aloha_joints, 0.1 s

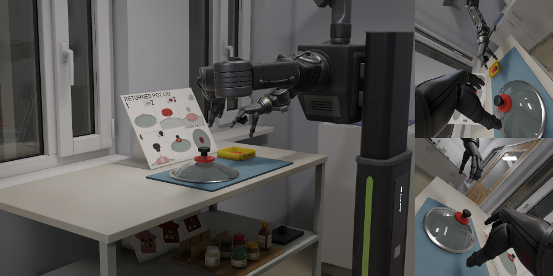R joints 101 47 -130 127 -20 -18 106, 436 -27 151, 22 39 -89, 44 77 45, 51, tips 13 -4 105, 13 83 105, 5 36 62, -8 34 55, -18 32 50. L joints 112 91 -116 139 96 -36 -32, 385 205 220, 32 -11 -94, -31 93 -22, 75, tips 13 5 104, 18 -83 105, 4 -83 105, -10 -83 102, -23 -80 90. Torso joints 674. Base. Camera -732 1701 494, 60 -78 -18, -79 -61 0
[1.946, 1.590, -2.027, 2.434, 1.668, -0.632, -0.551, 0.93, 0.013, 0.005, 0.104, 0.018, -0.083, 0.105, 0.004, -0.083, 0.105, -0.010, -0.083, 0.102, -0.023, -0.080, 0.090, 1.769, 0.825, -2.266, 2.217, -0.344, -0.320, 1.847, 0.64, 0.013, -0.004, 0.105, 0.013, 0.083, 0.105, 0.005, 0.036, 0.062, -0.008, 0.034, 0.055, -0.018, 0.032, 0.050, 0.674, 0.000, 0.000, 0.000]

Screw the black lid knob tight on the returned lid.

done
